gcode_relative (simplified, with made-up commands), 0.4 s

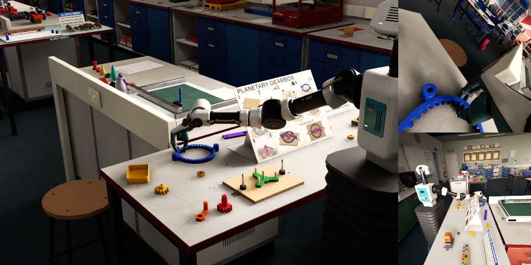R 427 -753 15, 0 0 -100, 58 -81 0, 16, tips 15 29 125, 24 60 126, 6 60 125, -10 40 66, -21 39 60. Base. Camera 1120 1045 885, -37 -85 -38, -91 41 -3

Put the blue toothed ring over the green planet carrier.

G91 G1 X0.0 Y0.0 Z0.0 A0.0 B0.0 C0.0 S0.0
M100 (thumb) 1.4 13.7 -5.3
M100 (index) -1.6 -7.2 -2.9
M100 (middle) -0.9 -7.6 -3.8
M100 (ring) 0.1 0.0 -1.4
M100 (little) -0.2 0.0 -2.0
